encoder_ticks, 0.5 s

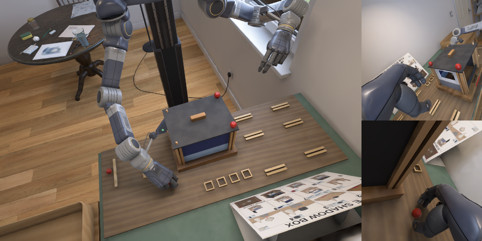R joints 31 51 -53 53 62 -61 -43, 631 -195 894, 0 0 -100, 71 70 0, 38, tips 15 21 124, 24 73 125, 6 74 125, -10 40 66, -22 39 60. L joints 92 63 -63 106 108 -77 -26, 414 297 1156, 13 -39 -91, -76 55 -35, 38, tips 15 -20 124, 24 -73 125, 6 -74 126, -10 -40 66, -22 -39 60. Torso joints 668. Base. Camera 953 -127 1708, -59 7 -80, 27 95 -12
2404,2624,1449,2653,2752,1356,1563,38,15,21,124,24,73,125,6,74,125,-10,40,66,-22,39,60,3097,2767,1327,3250,3280,1177,1755,38,15,-20,124,24,-73,125,6,-74,126,-10,-40,66,-22,-39,60,668,0,0,2048

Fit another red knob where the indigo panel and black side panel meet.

2394,2616,1457,2620,2762,1377,1533,38,15,21,124,24,73,125,6,73,125,-10,40,66,-21,39,60,3097,2767,1327,3250,3280,1177,1755,38,15,-20,124,24,-74,125,6,-74,126,-10,-40,66,-21,-39,59,668,0,0,2048
